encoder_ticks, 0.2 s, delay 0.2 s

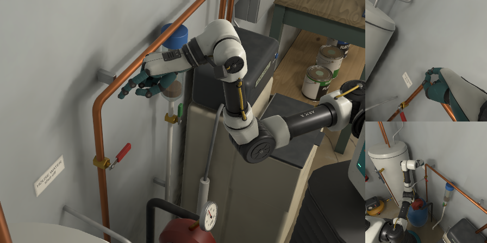R joints 83 -7 86 -11 -105 2, 624 -201 1350, 41 -2 -91, 91 -9 41, 0, tips 33 78 94, 29 109 121, 6 41 64, -10 38 59, -22 37 55. Torso joints 334. Camera 861 698 2138, -26 -69 -68, -95 30 5
2989,1973,3032,1924,848,2076,0,33,78,94,29,109,121,6,41,64,-10,38,59,-22,37,55,334

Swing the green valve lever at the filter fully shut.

2820,1976,3235,1864,849,2073,0,33,78,94,29,109,121,6,41,64,-10,38,59,-21,37,55,334
